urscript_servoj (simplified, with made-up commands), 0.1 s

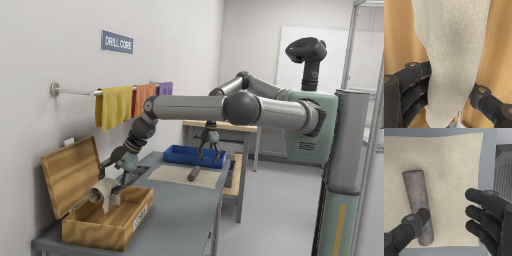R joints 112 36 -116 116 -71 10 -14, 475 -172 97, 0 0 -100, -100 -2 0, 44, tips 0 -32 145, 23 30 147, 0 30 147, -23 30 146. L joints 105 58 -111 79 -58 -4 -63, 701 462 131, 47 5 -88, 88 9 47, 35, tips 0 28 145, 23 -22 147, 0 -25 148, -23 -26 148. Torso joints 697. Base. Camera 209 1460 534, 21 -96 -17, -97 -23 7
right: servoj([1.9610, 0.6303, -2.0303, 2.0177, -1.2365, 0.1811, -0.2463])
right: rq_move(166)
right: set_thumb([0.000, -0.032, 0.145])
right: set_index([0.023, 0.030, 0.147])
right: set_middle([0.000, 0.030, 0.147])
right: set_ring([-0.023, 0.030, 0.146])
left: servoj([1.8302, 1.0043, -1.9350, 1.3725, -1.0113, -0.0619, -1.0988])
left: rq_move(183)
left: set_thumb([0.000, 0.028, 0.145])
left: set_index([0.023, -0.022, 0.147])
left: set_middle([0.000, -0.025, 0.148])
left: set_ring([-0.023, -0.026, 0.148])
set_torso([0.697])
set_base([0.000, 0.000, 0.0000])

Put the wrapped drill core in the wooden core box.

right: servoj([1.9616, 0.6317, -2.0304, 2.0185, -1.2367, 0.1813, -0.2469])
right: set_index([0.023, 0.030, 0.146])
right: set_middle([0.000, 0.030, 0.146])
left: servoj([1.7990, 0.9434, -1.9929, 1.2663, -0.9711, 0.0066, -1.1178])
left: rq_move(214)
left: set_thumb([0.000, -0.008, 0.129])
left: set_index([0.023, -0.003, 0.140])
left: set_middle([0.000, -0.003, 0.140])
left: set_ring([-0.023, -0.003, 0.140])
set_base([0.000, 0.000, 0.0004])
